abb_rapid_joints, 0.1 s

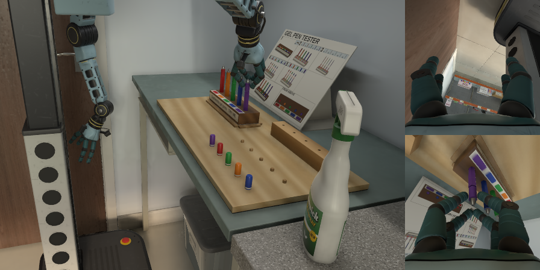R joints 85 63 -107 106 84 -45 -96, 500 -218 1061, 28 32 -91, -76 65 0, 14, tips 19 -15 131, 19 16 131, -19 8 131, -19 -6 131. L joints -12 21 -51 44 -147 48 -46, -20 283 643, -51 8 -86, 27 -93 -25, 112, tips 19 66 131, 19 -66 131, -19 -66 131, -19 66 131. Torso joints 899. Base. Camera 15 -1149 1323, 32 86 -40, 94 -32 5
T_ROB_R: MoveAbsJ [85.5,63.5,-107.0,106.5,84.4,-45.4,-96.0], vmax, fine, tool0;
T_ROB_R: g_MoveTo 14.5;
T_ROB_R: Set_thumb [18.5,-14.6,130.6];
T_ROB_R: Set_index [18.6,16.0,131.4];
T_ROB_R: Set_middle [-18.6,8.2,131.1];
T_ROB_R: Set_ring [-18.6,-6.1,131.3];
T_ROB_L: MoveAbsJ [-12.3,21.3,-50.7,43.9,-146.9,48.4,-45.9], vmax, fine, tool0;
T_ROB_L: g_MoveTo 111.7;
T_ROB_L: Set_thumb [18.6,66.1,131.1];
T_ROB_L: Set_index [18.6,-66.1,131.0];
T_ROB_L: Set_middle [-18.6,-66.1,131.0];
T_ROB_L: Set_ring [-18.6,66.1,131.0];
Set_torso [899.1];
Set_base [0.0,0.0,0.0];

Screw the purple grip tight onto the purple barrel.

T_ROB_R: MoveAbsJ [86.1,63.3,-108.3,111.3,68.5,-47.3,-63.5], vmax, fine, tool0;
T_ROB_R: g_MoveTo 8.9;
T_ROB_R: Set_thumb [18.5,-12.1,130.1];
T_ROB_R: Set_index [18.6,10.5,129.4];
T_ROB_R: Set_middle [-18.6,4.7,129.2];
T_ROB_R: Set_ring [-18.6,-1.7,129.3];
T_ROB_L: MoveAbsJ [-12.4,21.5,-50.7,44.3,-146.9,48.5,-45.8], vmax, fine, tool0;
Set_base [0.0,0.1,0.0];
